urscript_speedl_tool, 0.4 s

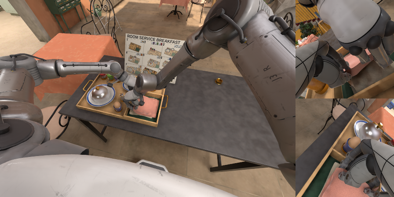R -80 591 352, 18 98 -5, -95 18 24, 0, tips 17 43 133, 25 58 135, 7 58 135, -11 46 61. L -58 592 442, 17 99 -4, -96 17 24, 0, tips 17 -44 134, 26 -58 135, 6 -56 135, -11 -46 61. Base. Head 14 54. Camera 1479, 0 82 58, 100 0 0

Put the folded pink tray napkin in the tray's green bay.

speedl(in_tool([-0.001, 0.006, 0.003, 0.00, 0.00, 0.00]), a=5) # right
rq_move(255) # right
set_thumb([0.000, 0.000, 0.000]) # right
set_index([0.000, 0.000, 0.000]) # right
set_middle([0.000, 0.000, 0.000]) # right
set_ring([0.000, 0.000, 0.000]) # right
speedl(in_tool([0.000, 0.007, 0.003, 0.00, 0.00, 0.00]), a=5) # left
rq_move(255) # left
set_thumb([0.000, 0.000, 0.000]) # left
set_index([0.000, 0.000, 0.000]) # left
set_middle([0.000, 0.000, 0.000]) # left
set_ring([0.000, 0.000, 0.000]) # left
set_base([0.000, 0.000, 0.000])
set_head([0.00, 0.00])
